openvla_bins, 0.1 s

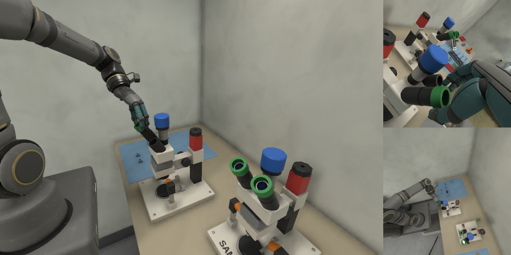R -151 -9 533, 14 92 36, 63 20 -75, 43, tips 12 11 104, 18 67 105, 3 66 105. Base. Camera 1284, -1 -90 -44

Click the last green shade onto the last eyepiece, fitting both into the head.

127 119 124 128 128 128 157 128 127 128 128 128 128 128 128 128 128 128 128
